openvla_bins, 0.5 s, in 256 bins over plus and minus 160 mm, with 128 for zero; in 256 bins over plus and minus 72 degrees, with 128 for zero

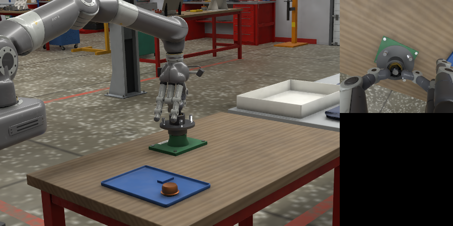R 24 -8 1952, 4 97 24, -37 24 -90, 25, tips 0 -26 159, 30 108 170, 0 22 161, -30 108 171. Base. Camera 599, -4 -97 -24

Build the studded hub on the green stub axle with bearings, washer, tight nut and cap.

130 128 128 124 35 105 46 128 129 128 128 134 123 128 128 128 128 134 124 128 128 128
